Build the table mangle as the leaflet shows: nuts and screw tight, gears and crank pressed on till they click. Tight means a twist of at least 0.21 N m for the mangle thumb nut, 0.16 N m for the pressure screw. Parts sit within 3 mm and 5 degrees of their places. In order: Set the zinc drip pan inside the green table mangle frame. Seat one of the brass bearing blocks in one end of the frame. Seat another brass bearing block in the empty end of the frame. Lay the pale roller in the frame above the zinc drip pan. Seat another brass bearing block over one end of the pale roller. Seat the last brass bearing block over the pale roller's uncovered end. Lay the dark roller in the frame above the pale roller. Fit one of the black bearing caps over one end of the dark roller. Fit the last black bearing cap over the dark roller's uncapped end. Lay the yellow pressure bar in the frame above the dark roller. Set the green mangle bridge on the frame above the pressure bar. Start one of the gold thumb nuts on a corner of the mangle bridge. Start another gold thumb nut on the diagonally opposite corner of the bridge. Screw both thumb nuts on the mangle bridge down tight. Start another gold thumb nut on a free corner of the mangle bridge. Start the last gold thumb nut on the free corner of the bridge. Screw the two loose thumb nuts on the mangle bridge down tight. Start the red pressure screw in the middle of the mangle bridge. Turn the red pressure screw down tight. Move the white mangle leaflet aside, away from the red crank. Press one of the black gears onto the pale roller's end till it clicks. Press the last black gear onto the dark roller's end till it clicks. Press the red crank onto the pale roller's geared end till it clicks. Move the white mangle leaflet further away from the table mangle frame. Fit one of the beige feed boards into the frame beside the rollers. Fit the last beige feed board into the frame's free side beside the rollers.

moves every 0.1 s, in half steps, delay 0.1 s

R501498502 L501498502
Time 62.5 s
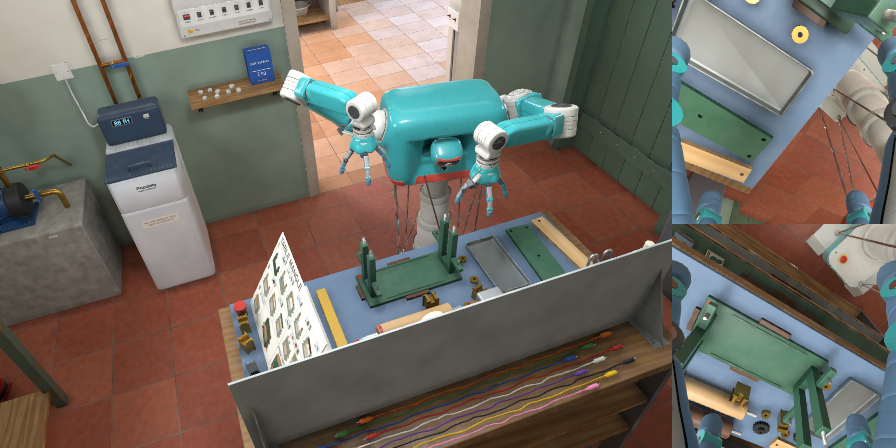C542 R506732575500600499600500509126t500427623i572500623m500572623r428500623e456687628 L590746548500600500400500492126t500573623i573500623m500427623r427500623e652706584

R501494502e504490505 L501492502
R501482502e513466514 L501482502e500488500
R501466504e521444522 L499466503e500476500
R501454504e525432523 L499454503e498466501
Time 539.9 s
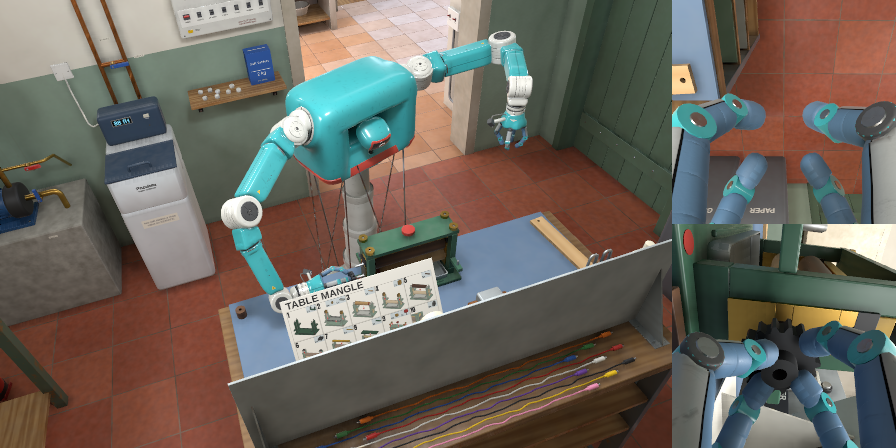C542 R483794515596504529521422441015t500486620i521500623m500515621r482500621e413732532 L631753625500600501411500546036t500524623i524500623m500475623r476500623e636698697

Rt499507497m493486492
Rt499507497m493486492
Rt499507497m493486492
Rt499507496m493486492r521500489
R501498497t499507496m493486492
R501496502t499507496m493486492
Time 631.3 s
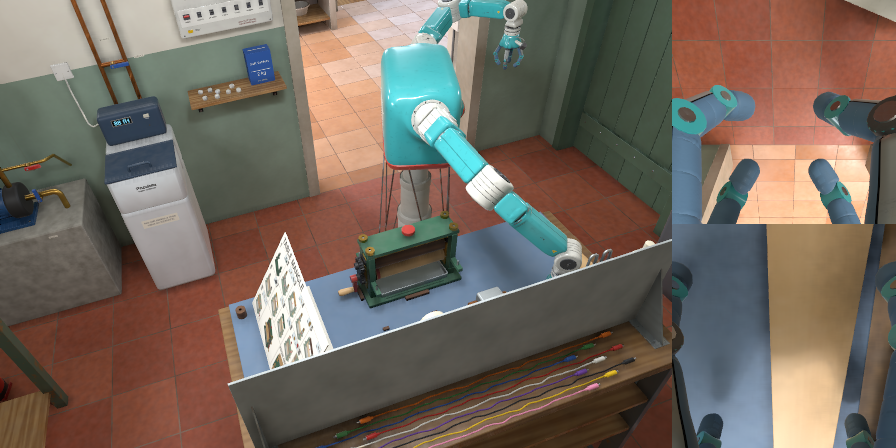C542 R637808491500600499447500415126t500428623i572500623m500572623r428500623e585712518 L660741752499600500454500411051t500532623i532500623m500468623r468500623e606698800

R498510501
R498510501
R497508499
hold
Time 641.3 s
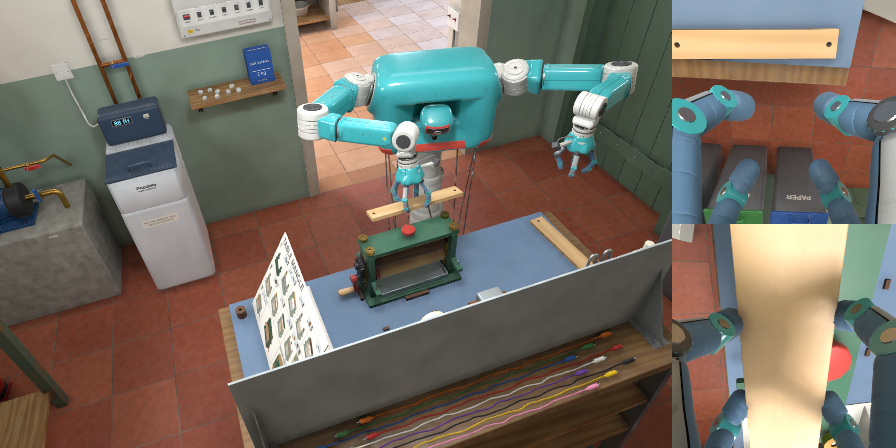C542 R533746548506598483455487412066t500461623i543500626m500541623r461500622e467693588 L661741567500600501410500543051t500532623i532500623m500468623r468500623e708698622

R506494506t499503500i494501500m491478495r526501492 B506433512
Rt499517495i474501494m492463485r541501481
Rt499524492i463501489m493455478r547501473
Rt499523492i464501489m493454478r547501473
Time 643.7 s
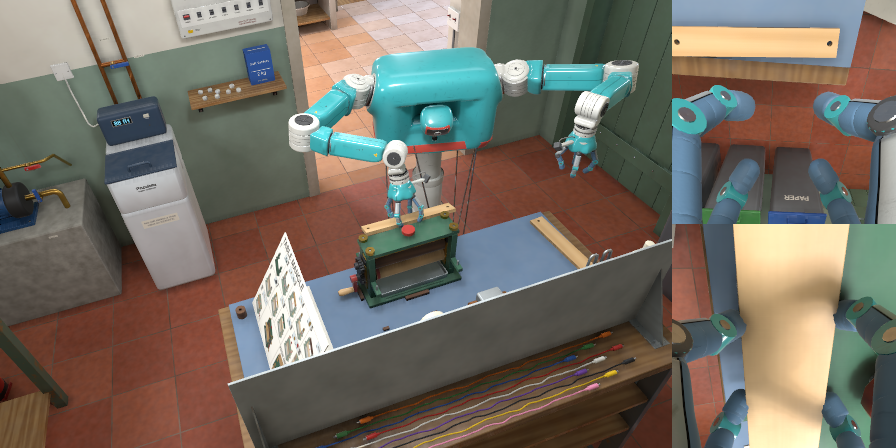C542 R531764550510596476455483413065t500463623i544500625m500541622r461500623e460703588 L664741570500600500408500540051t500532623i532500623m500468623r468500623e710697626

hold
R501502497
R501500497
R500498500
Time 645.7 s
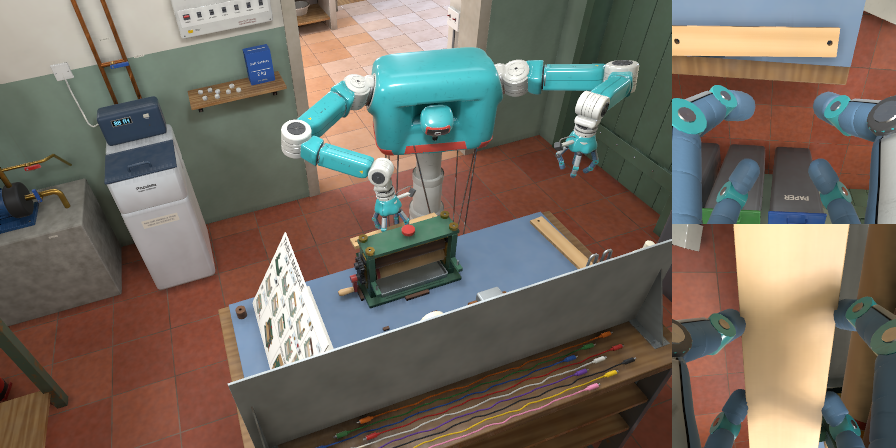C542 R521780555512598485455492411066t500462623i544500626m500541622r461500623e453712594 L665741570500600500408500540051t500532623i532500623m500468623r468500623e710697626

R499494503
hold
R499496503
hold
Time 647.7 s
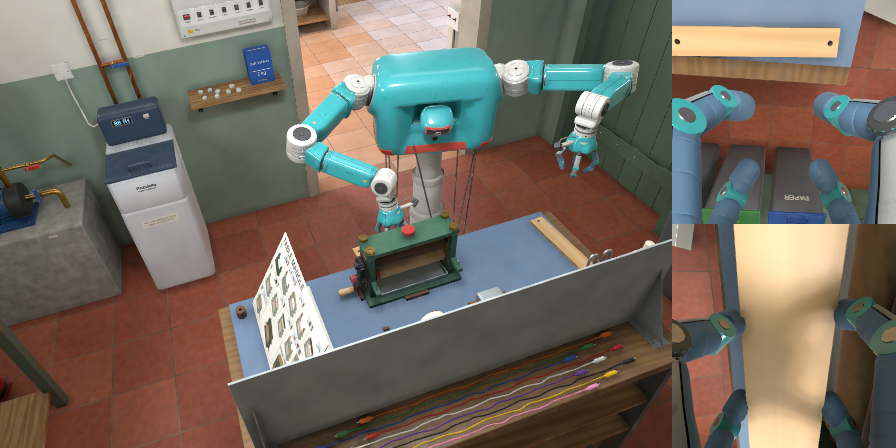C542 R523787550511598484455491411066t500462623i544500626m500541622r461500623e457715591 L665741570500600500408500540051t500532623i532500623m500468623r468500623e710697626

R501506502
R499504504499500498500
hold
Rt500510498i473500494m500468490r529500490
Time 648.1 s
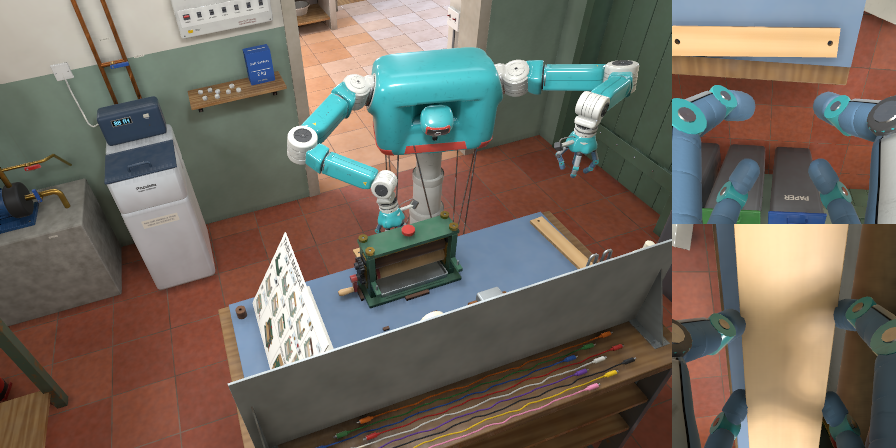C542 R523788550512598484455491411066t500462623i544500626m500541622r461500622e457716591 L665741570500600500408500540051t500532623i532500623m500468623r468500623e710697626

Rt500511498i471500494m500467489r531500490
hold
R499496503500500500500
hold
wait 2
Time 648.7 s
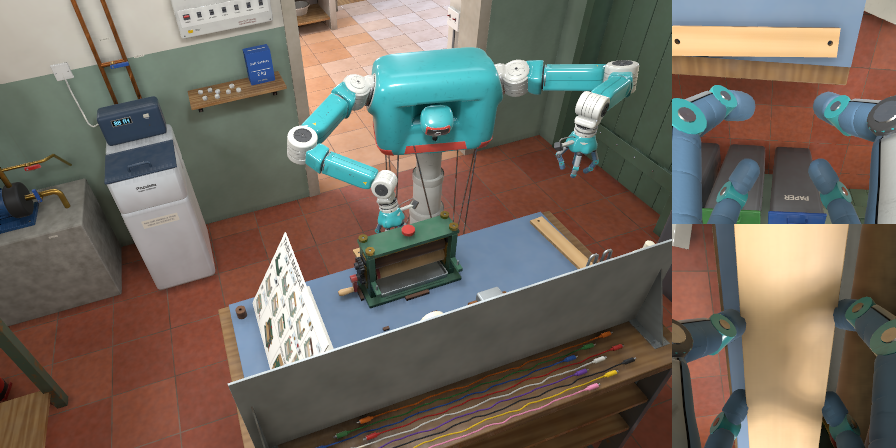C542 R523788550511598484455490411065t500462623i544500626m500541622r461500622e457716591 L665741570500600500408500540051t500532623i532500623m500468623r468500623e710697626

R499496503500500500500
hold
hold
hold
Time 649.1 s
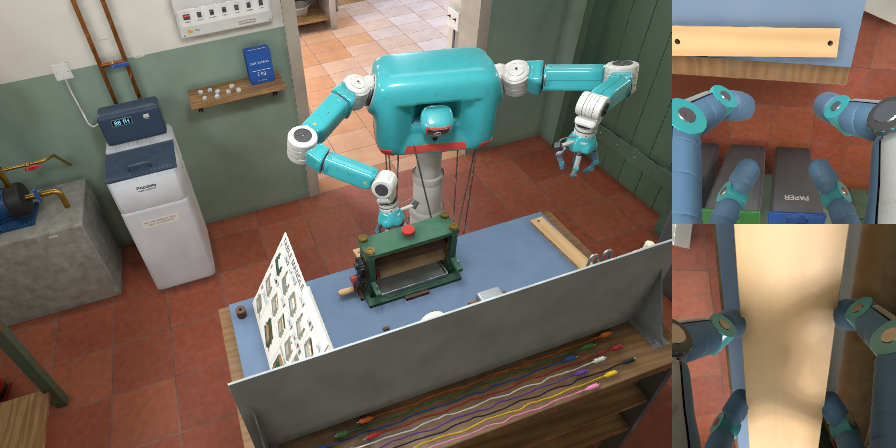C542 R523788550511598484455490411065t500462623i544500626m500541622r461500622e457716591 L665741570500600500408500540051t500532623i532500623m500468623r468500623e710697626

Rt500508499i479500497m500476494r523500494
Rt500502500i494500500m500493499r507500499
Rt500499500i501500500m500501500r499500500
Rt500498500i502500500m500502500r498500500
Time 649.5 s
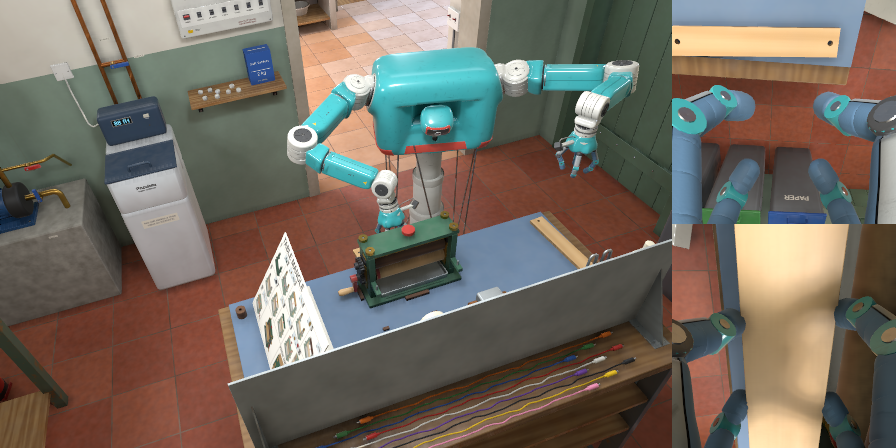C542 R523788550511598484455490411067t500462623i545500626m500542623r460500623e457716591 L665741570500600500408500540051t500532623i532500623m500468623r468500623e710697626

Rt500496500i503500500m500503500r497500500
Rt500495500i504500500m500503500r495500500
R501498502t500489499i510500498m500507500r491500500
Rt500492499i510500497m500508500r491500500
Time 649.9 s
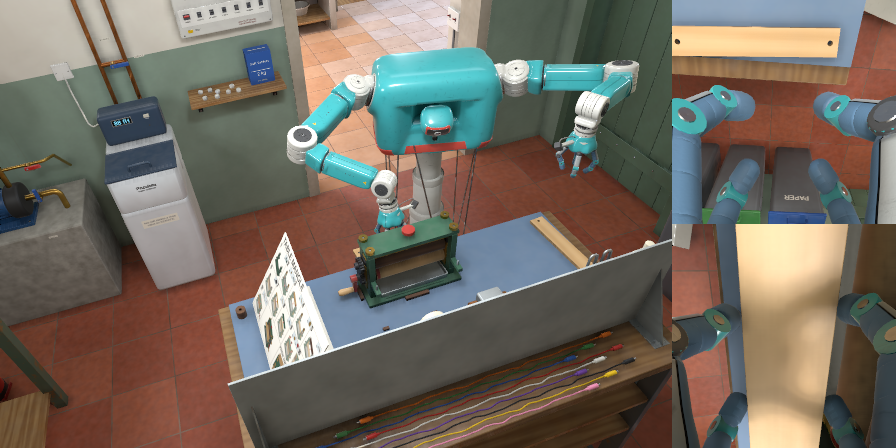C542 R523788550511598484455490411074t500458623i548500626m500546623r457500623e457716591 L665741570500600500408500540051t500532623i532500623m500468623r468500623e710697626

Rt500495500i506500498m500504501r495500501
Ri500500498m500500501r498500500
Ri495500499m500498500
Ri494500500
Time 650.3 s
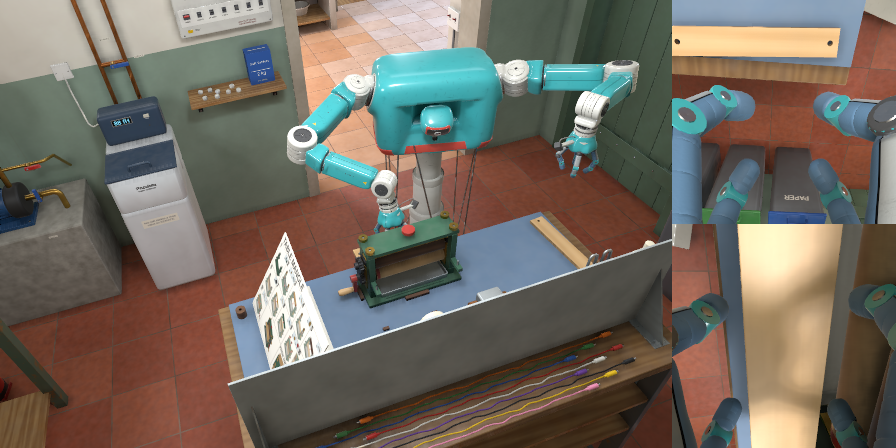C542 R523788550511598484455490411087t500450623i555500623m500551623r450500623e457716591 L665741570500600500408500540051t500532623i532500623m500468623r468500623e710697626

Ri496500500
hold
hold
hold
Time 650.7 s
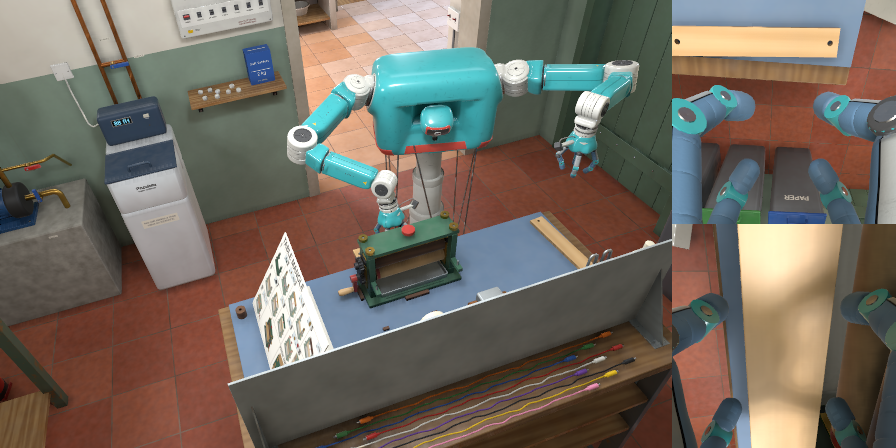C542 R523788550511598484455490411086t500450623i550500623m500550623r450500623e457716591 L665741570500600500408500540051t500532623i532500623m500468623r468500623e710697626

hold
R500498500
R500498500501500497500
hold
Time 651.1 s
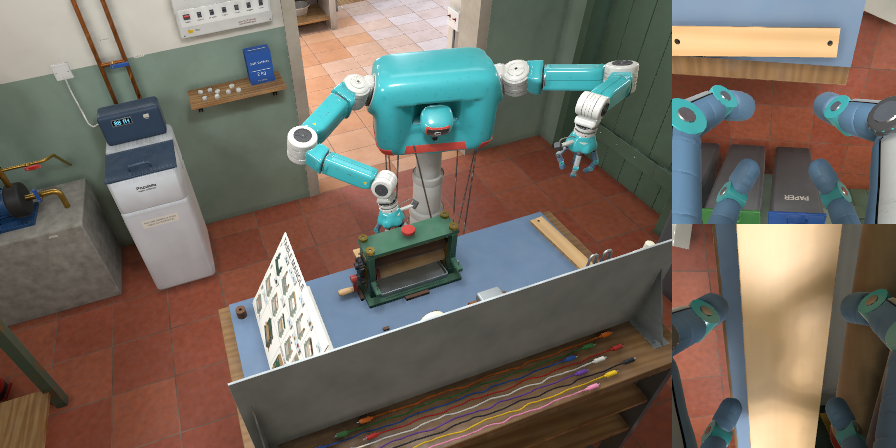C542 R523788550511598484455491411086t500450623i550500623m500550623r450500623e457716591 L665741570500600500408500540051t500532623i532500623m500468623r468500623e710697626

R500498500500500500500
hold
R501496502 Lt500501500i501500500m500499500
R497484510 L500510500500488500500t500509500i509500500m500491500r491500500
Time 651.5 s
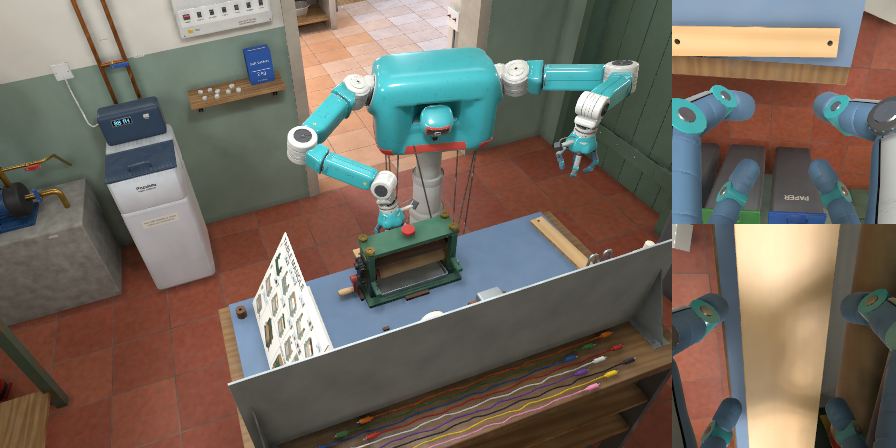C542 R523788549512598484455491411086t500450623i550500623m500550623r450500623e457716591 L665741570500600500408500540051t500532623i532500623m500468623r468500623e710697626

R494464519 L502528495500470500500t500517500i518500500m500483500r483500500
R491442535 L505550490500448500500t500521500i521500500m500479500r478500500
R486424550 L507568485500430500500
R482406546 L507578483500418500500i509500499
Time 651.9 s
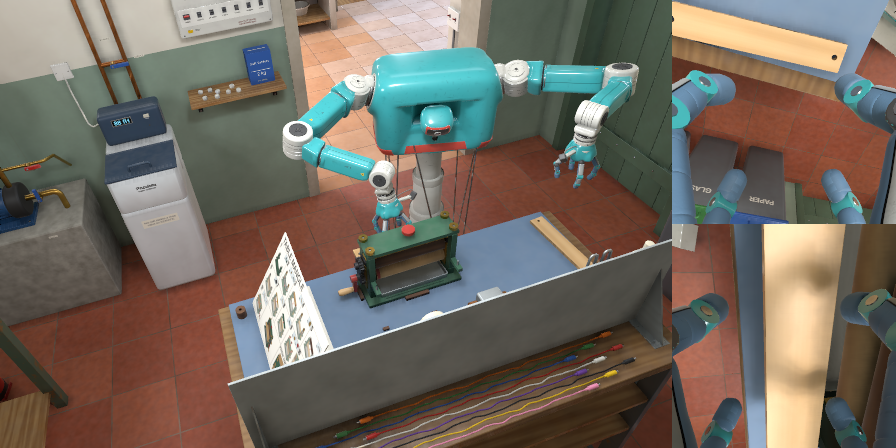C542 R522780555512598484455491411086t500450623i550500623m500550623r450500623e454712593 L665749568500600501401500513085t500550623i548500624m500452624r451500624e710700625

R485392531 L509582482497414499500
R468404518505508502500e474438528 L510582482497414499500
R433430513510518505500 L509584482498414501500
R405456512515526505500 L506582481498416501500
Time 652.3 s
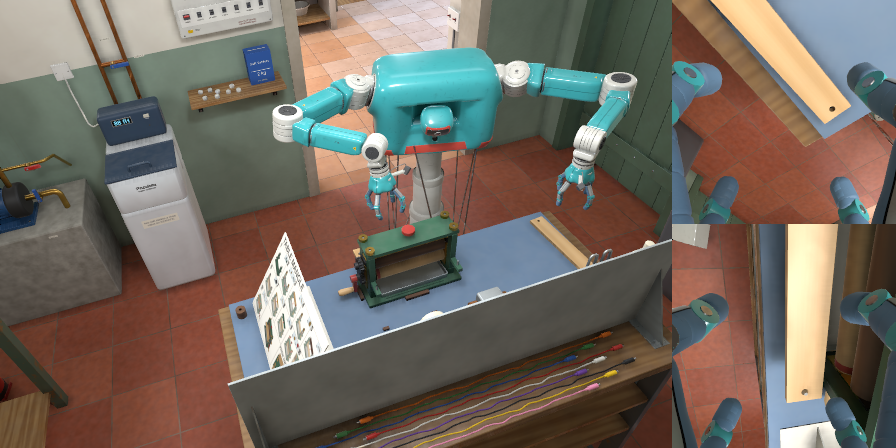C542 R516760561511598485451492413086t500450623i550500623m500550623r450500623e447700599 L667768563500600500413500451096t500555623i554500623m500446623r445500624e709707623

R389474511515528505500 L506578481498418501500
R388484512515530507500 L507566485500430500500
R391486510514530510500 L507550489500446500500
R408490509512526509500 L502528495497466499500
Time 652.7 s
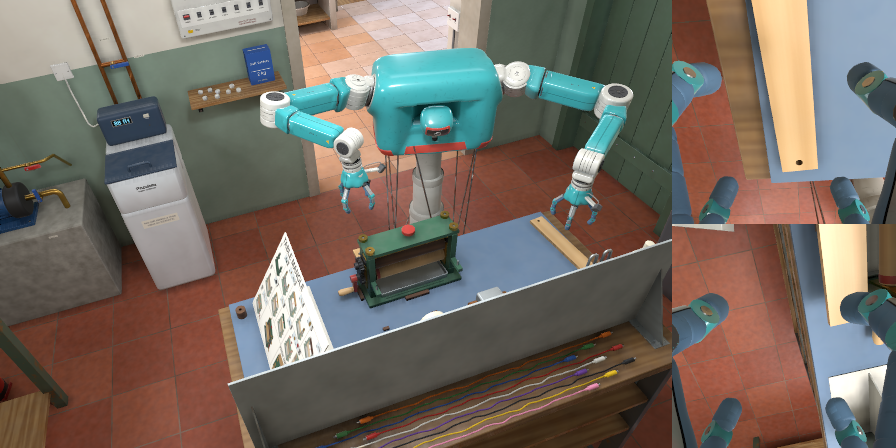C542 R492754564504600495434499425086t500450623i550500623m500550623r450500623e437695611 L669784560500600500452500412096t500555623i554500623m500446623r445500623e708716620

R431492507508520506500
R458494506506512504500 L501498502500498500500
hold
R498498501
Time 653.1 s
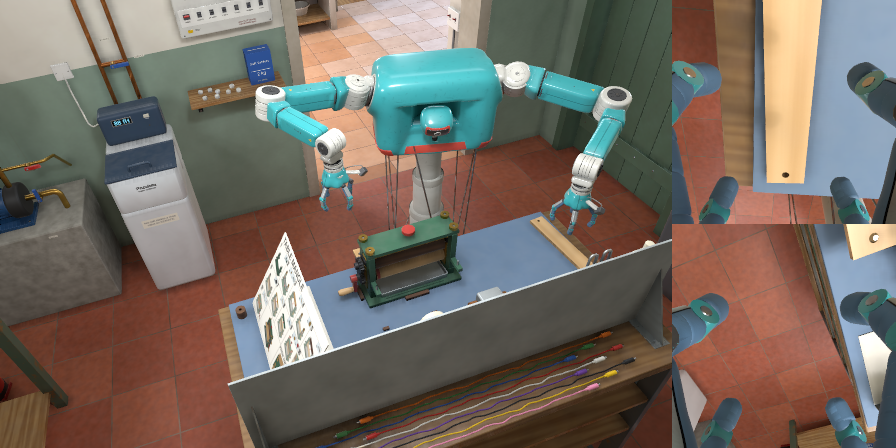C542 R479753565500600500425500434086t500450623i550500623m500550623r450500623e433693619 L669786559500600500461500408096t500555623i554500623m500446623r445500623e707719620

hold
hold
L498512501
L497536499500502500500e494512494
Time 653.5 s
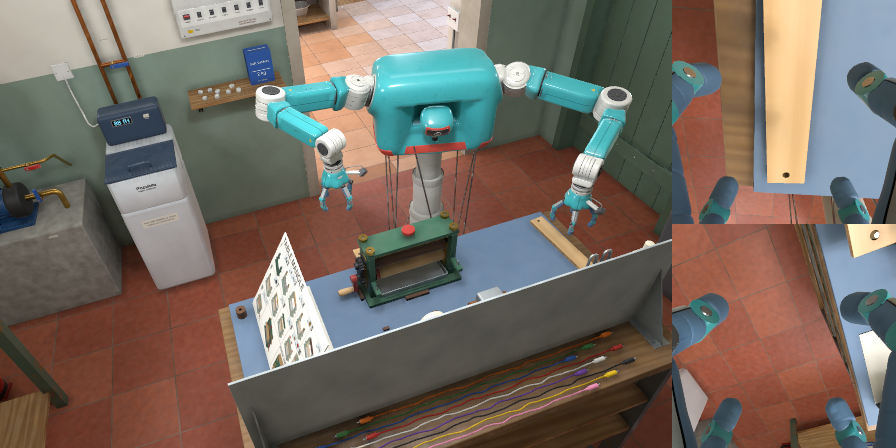C542 R479753565500600500425500434086t500450623i550500623m500550623r450500623e433693619 L669787559500600500461500408096t500555623i554500623m500446623r445500623e707719620

L499560496
L498576494500502500500
L499578498500502500500
L499562498
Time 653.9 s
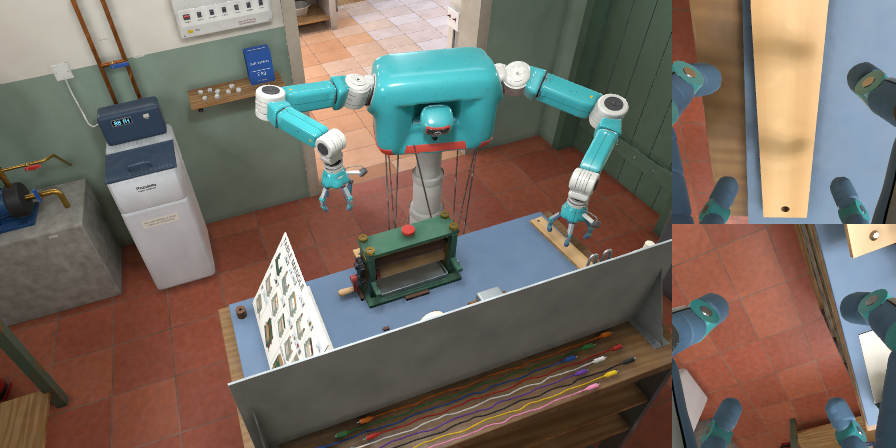C542 R479753565499600500425500434086t500450623i550500623m500550623r450500623e433692619 L669799558500600500460500408096t500555623i554500623m500446623r445500623e705724618

L500548500
L500540500
L498526501
L501510502
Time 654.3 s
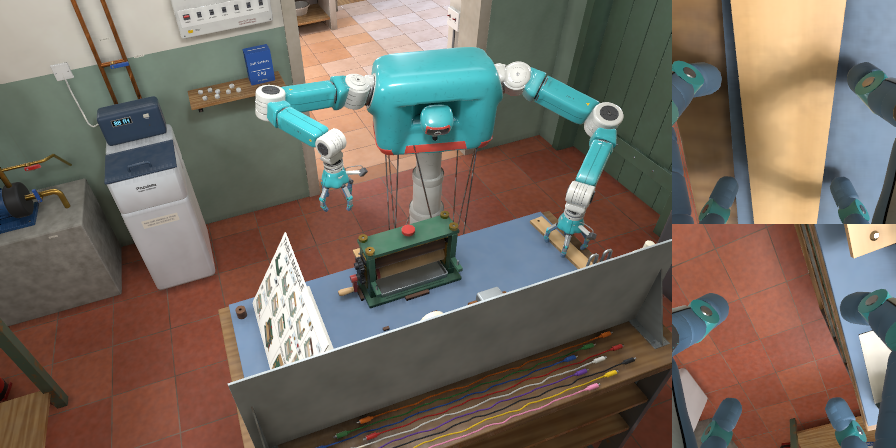C542 R479753565500600500425500434086t500450623i550500623m500550623r450500623e433692619 L668811558500600500459500409096t500555623i554500623m500446623r445500623e702731617

L501500502
Lt500498500i499500500
Lt500488500i490500500m500508500r508500500
Lt500486500i488500500m500511500r511500500
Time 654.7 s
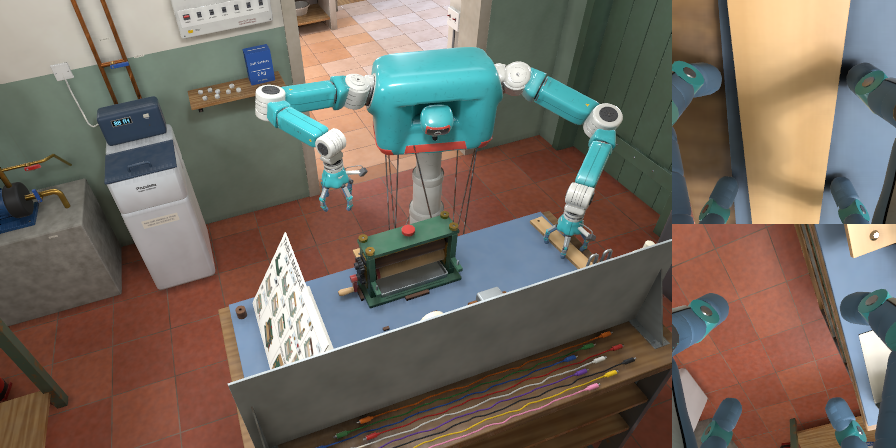C542 R479753565500600500425500434086t500450623i550500623m500550623r450500623e433692619 L668812558500600500460500409095t500554623i554500623m500446623r445500623e702732617

Lt500490500i488500500m500511500r511500500
Lt500504500i494500500m500512500r511500500
Lt500510500i499500500m500505500r510500500
Lm500505500r505500500
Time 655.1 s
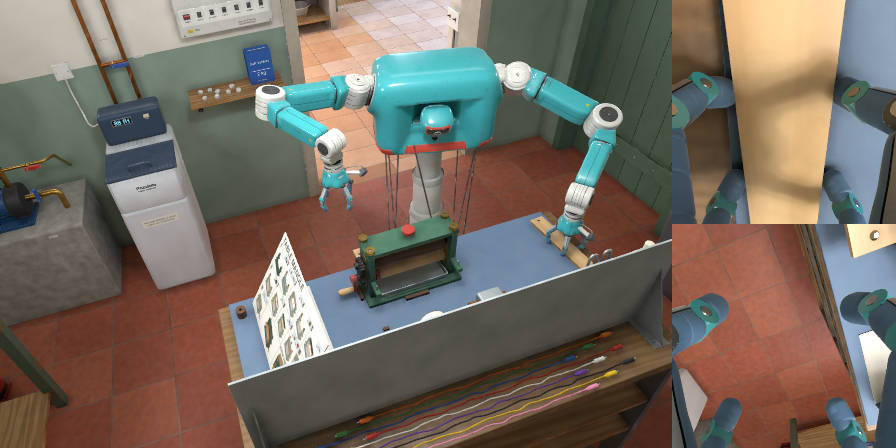C542 R479753565500600500425500434086t500450623i550500623m500550623r450500623e433692619 L668812558500600500460500409076t500546623i543500623m500456623r455500623e702732617

Lt500501500i498500500m500502500r501500500
Lt500481498i476500494m500524494r523500494
Lt500465492i457500483m500542482r542500483
Lt500461486i451500472m500550471r551500472
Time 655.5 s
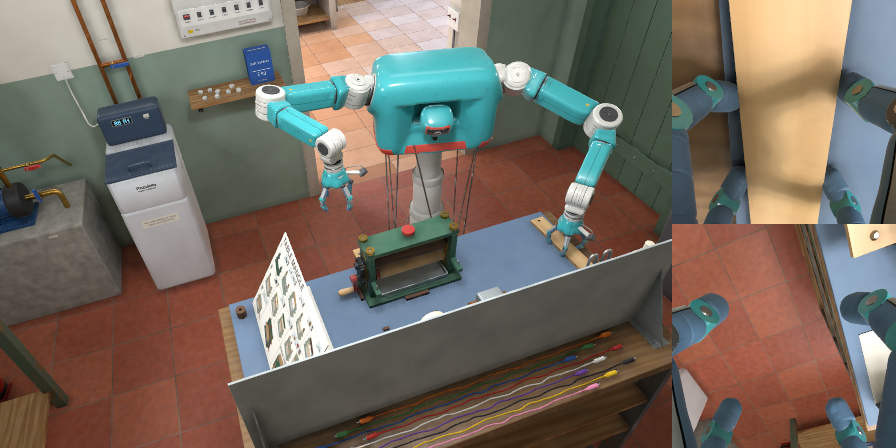C542 R479753565499600500425500434086t500450623i550500623m500550623r450500623e433692619 L668812558500600500460500409071t500545623i538500622m500460623r458500623e702731617

Li454500474m500548472r551500472
Lm500547474r550500473
Lt500467488i456500476m500546475r548500475
Lt500468490i457500478m500544477r547500477
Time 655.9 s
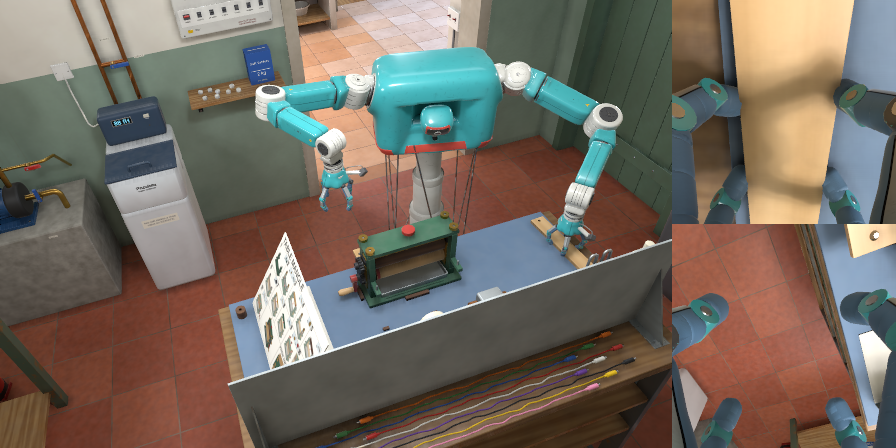C542 R479753565499600500425500434086t500450623i550500623m500550623r450500623e433692619 L668812558500600500460500409068t500543623i537500622m500462622r459500622e702732617

Lt500469490i458500479m500544478r546500478
Lt500470491i459500480m500543479r545500479
hold
L501480502500502500500t500471491i460500480m500542480r544500480
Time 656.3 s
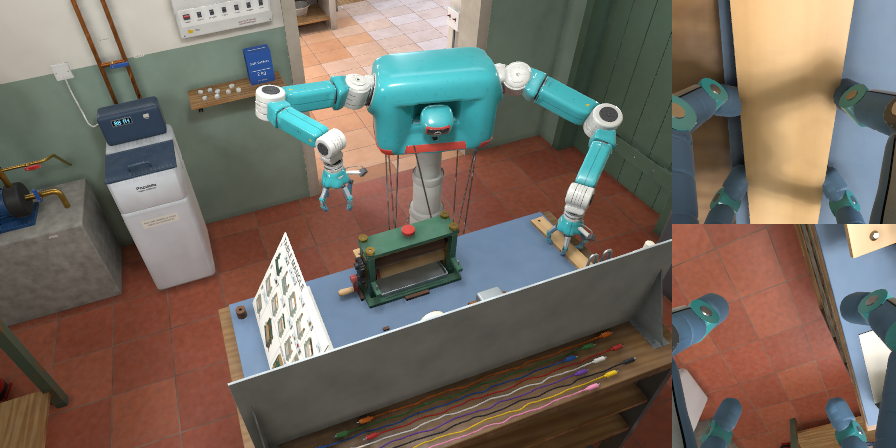C542 R479753565499600500425500434086t500450623i550500623m500550623r450500623e433692619 L668812558500600500459500409068t500543623i537500622m500462622r459500623e702732617

L503454501500504500500
L518426502499510503500
L537406504500518506500
L551396507501526508500
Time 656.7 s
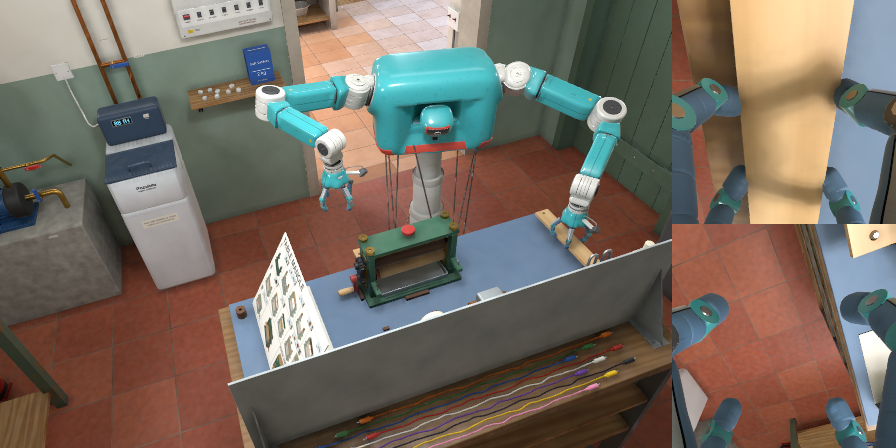C542 R479753565500600500425500434086t500450623i550500623m500550623r450500623e433692619 L671802558498600500454499411068t500543623i537500622m500462622r459500623e704727618

L558392507500530511500
L560394507500532511500
L560392507500532511500
L558396507500530511500
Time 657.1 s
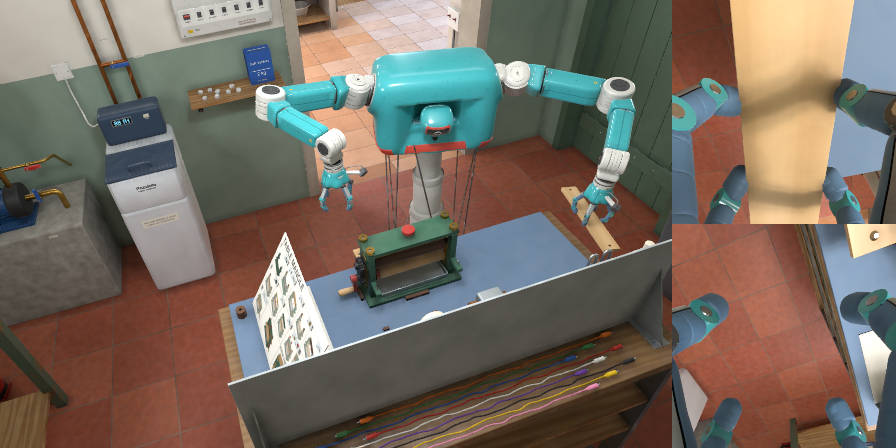C542 R479753565499600500425500434086t500450623i550500623m500550623r450500623e433692619 L683779559491600501436495423068t500543623i537500622m500462622r459500623e710714626

L558400507498530511500
L549414506499526509500
L535434505498520507500
L520460504499512504500i460499480m499542480r544499480
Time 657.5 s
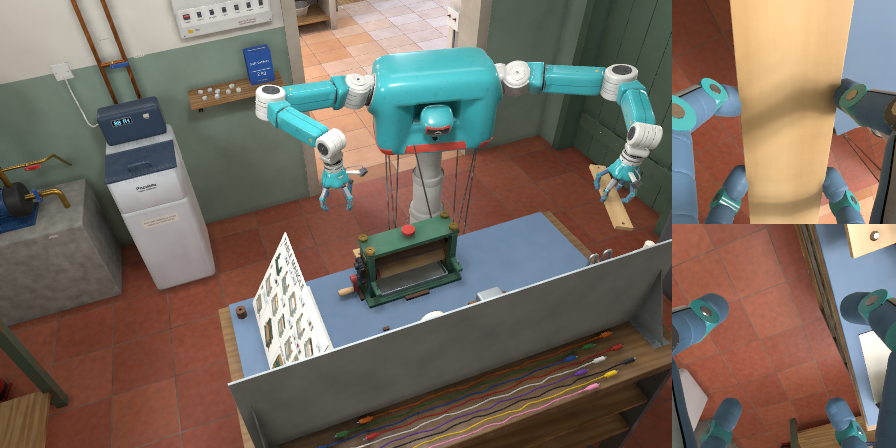C542 R479753565499600500425500434086t500450623i550500623m500550623r450500623e433692619 L694760560484599502422489438068t500543623i537500622m500462622r459500623e713705631

L510482503i460499480m499542480r544499480
Li460499480m499542480r544499480
Li460499480m499542480r544499480
Li460498480m499542480r544498480
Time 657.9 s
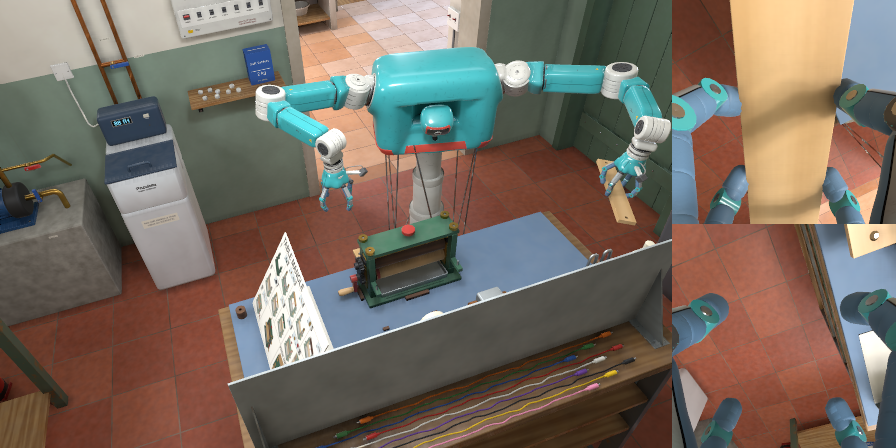C542 R479753565499600500425500434086t500450623i550500623m500550623r450500623e433692619 L696756560482598503420487441068t500543623i537500622m500462622r459500623e713703632

Li460498480m499542480r544498480 B499500496
Li460498480m499542480r544498480 B498500485
Li460498480m499542480r544498480 B496500468
R498496505 L496496501i460498480m499542480r544498480 B494499453
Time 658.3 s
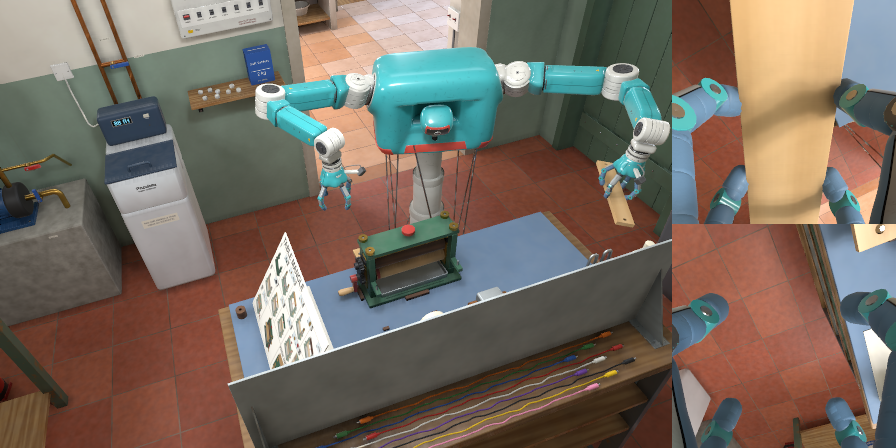C542 R477753568499600500423500436086t500450623i550500623m500550623r450500623e433692621 L694757557483598503419488443068t500543623i537500622m500462622r459500623e713703630

R498498505 Li460498480m499542480r544498480 B492498443
R499498503 L499496498i460498480m498542480r544498480 B491497433
R498498501 L499496498i460498480m498542480r544498480 B491495425
Li460498480m498542480r544498480 B491494422
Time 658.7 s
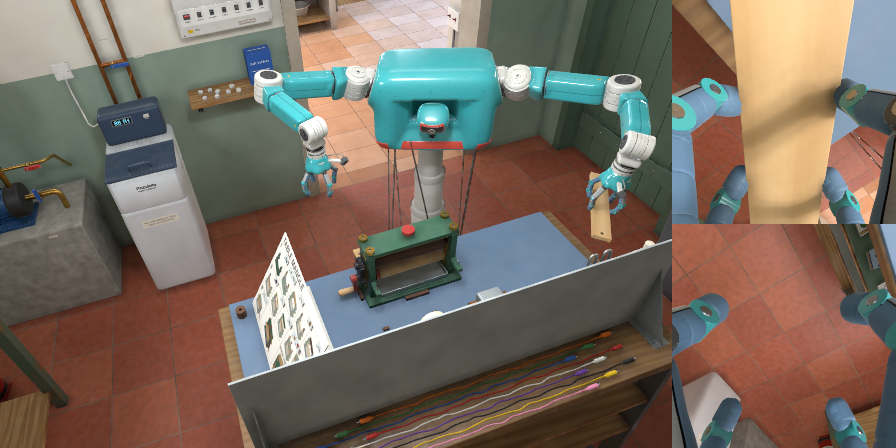C542 R464753588499600500414500449086t500450623i550500623m500550623r450500623e429692645 L676756542483598506411487457068t500543623i537500622m500462622r459500623e707703612

Li460498480m498542480r544498480 B491492424
L500498500i460498480m498542480r544498480 B492490428
Li460498480m498542480r544498480 B494488436
L500498500i460498480m498542480r544498480 B496486448
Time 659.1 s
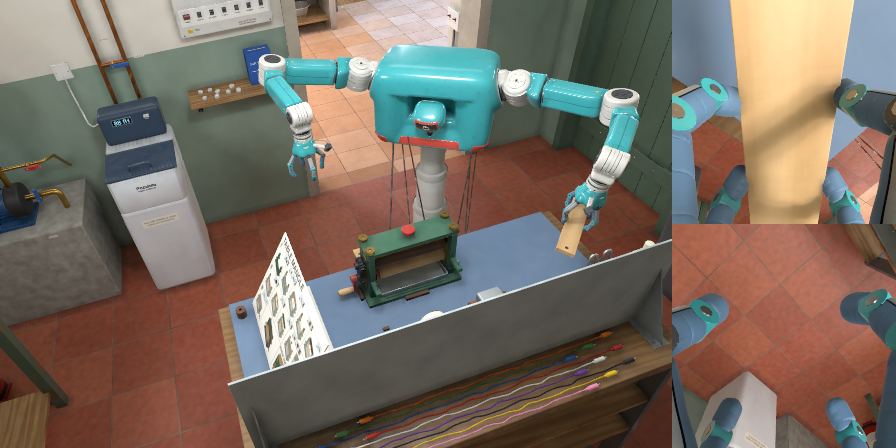C542 R454753612500600500406500465086t500450623i550500623m500550623r450500623e429692675 L654756529485598509404488473068t500543623i537500622m500462622r459500623e696703591

Li460498480m498542480r544498480 B499485465
R501498497 L503498501i460498480m498542480r544498480 B500484481
R501498497 Li460498480m498542480r544497480 B501483488
Li460497480m498542480r544497480 B500483479
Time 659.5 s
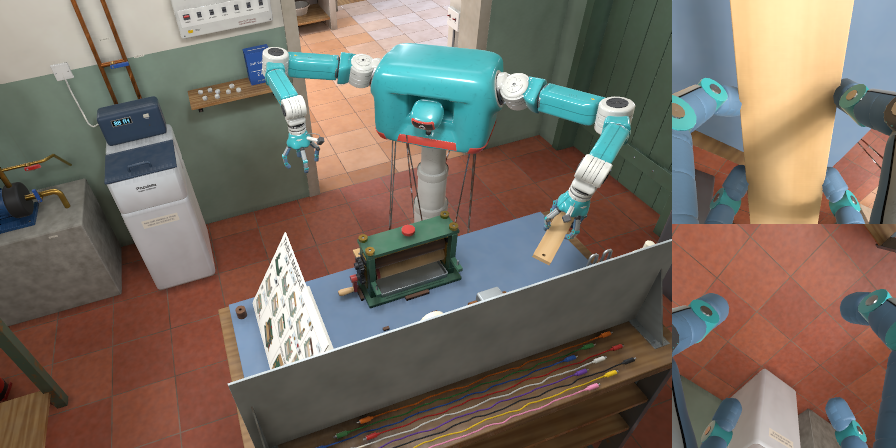C542 R449753622500600500404500473086t500450623i550500623m500550623r450500623e431692690 L642757523486598510403488481068t500543623i537500622m500462622r459500623e689703579

Li460497480m498542480r544497480 B500482468
Li460497480m498542480r544497480 B500481455
R499498503 Li460497480m498542480r544497480 B500480445
R497500499 L497498497i460497480m498542480r544497480 B499479438
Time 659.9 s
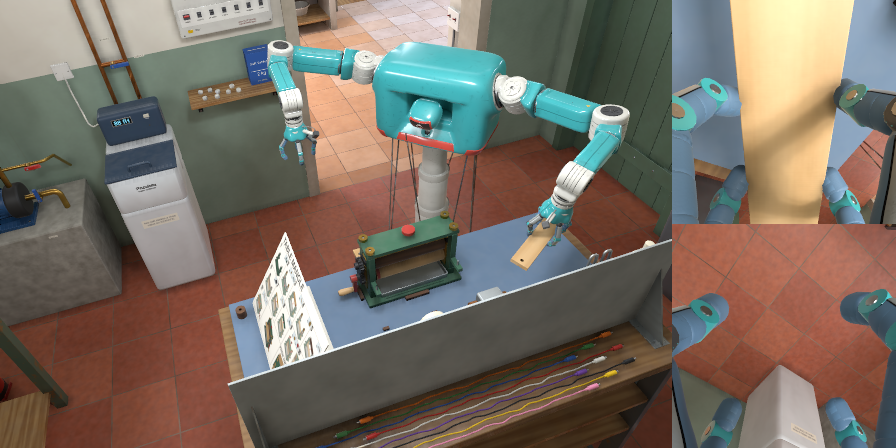C542 R446753636500600500401500484086t500450623i550500623m500550623r450500623e434692703 L626756516487598511401487492068t500543623i537500622m500462622r459500623e680703569

Li460497480m498542480r544497480 B499478431
R501496504 Li460497480m498542480r544497480 B499475428
R499498503 Li460497481m498542480r544497480 B499473429
Li460497481m498542480r544497480 B499471431
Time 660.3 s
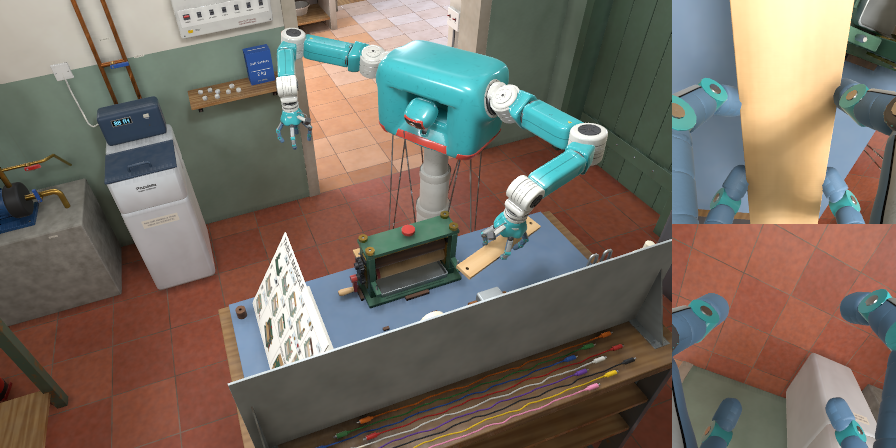C542 R442753663500600500400500506086t500450623i550500623m500550623r450500623e445692730 L592756507489598514402487514068t500543623i537500622m500462622r459500623e657703548

Li460497481m498542480r544497480 B499469434
Li460497481m498542480r544497480 B498466440
Li460497481m498542480r544497480 B498464449
Li460497481m498542480r544497480 B498462456
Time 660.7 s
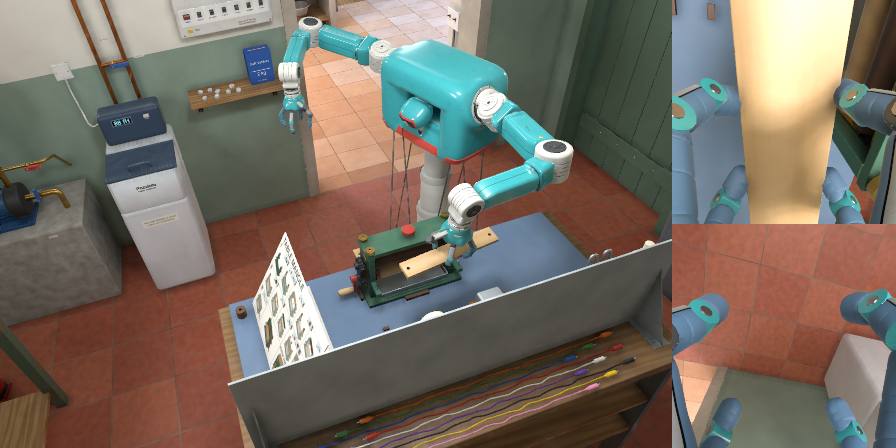C542 R443753689500600500403500526086t500450623i550500623m500550623r450500623e461692755 L558756505493598516407488534068t500543623i537500622m500462622r459500623e629704531

R500498500 Li460497481m498542480r544497480 B498460465
Li460497481m498542480r544497480 B497458480
L504498501i460497481m498542480r544497480 B497457492
L509496501i460497481m498542480r544497480
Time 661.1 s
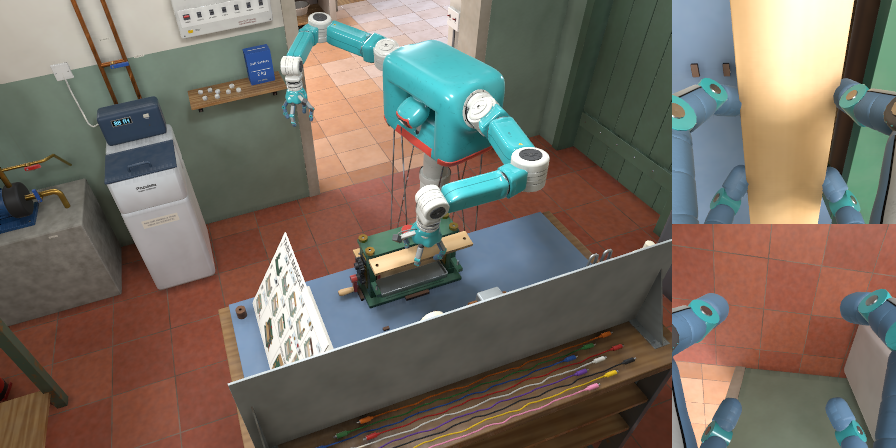C542 R444753700500600500406500535086t500450623i550500623m500550623r450500623e471692766 L541757505495598517410488543068t500543623i537500622m500462622r459500623e612704524

R503496501 Li461497481m498542480r544497480
Lt500472492i461497481m498542481r544497480
Li461497481m497542481r544497480
Li461497481m497542480r544497480
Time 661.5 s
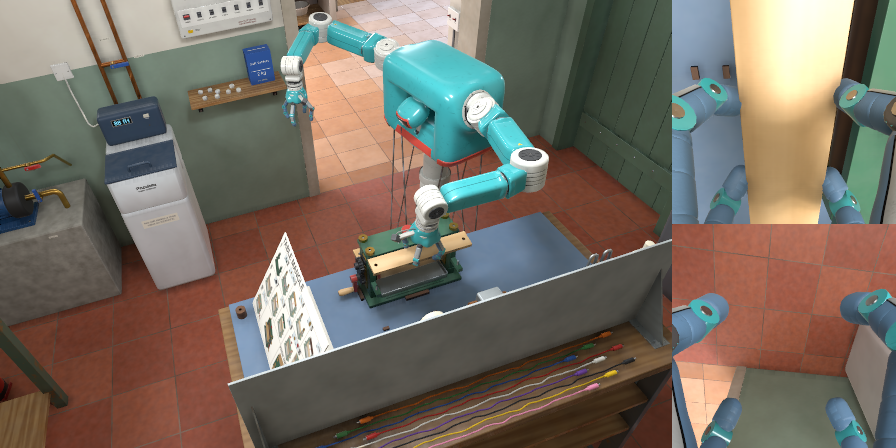C542 R444753700500600500407500536086t500450623i550500623m500550623r450500623e471692766 L540757506494598517411488543068t500543623i537500622m500462622r459500623e611703524

Li460497481m497542480r544497480
Li460497481m497542480r544497480
Li460497481m497542480r544497480
Li460497481m497542480r544497480
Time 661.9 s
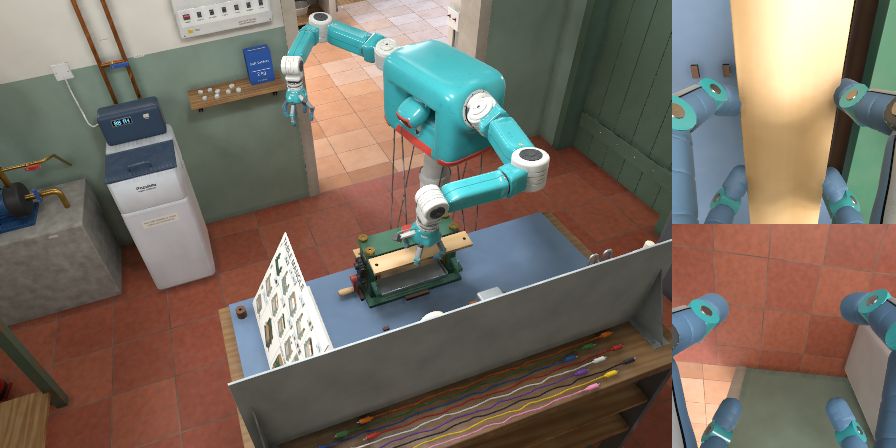C542 R444753700500600501407500536086t500450623i550500623m500550623r450500623e471692766 L541757506494598517411488543068t500543623i537500622m500462622r459500623e612703524

L503496501i460497481m497542480r544497480
L503510503i461497481m497542480r544497480 B500500500
L504536505i461496481m497542480r544496480
L505568502i461496481m497542480r544496480
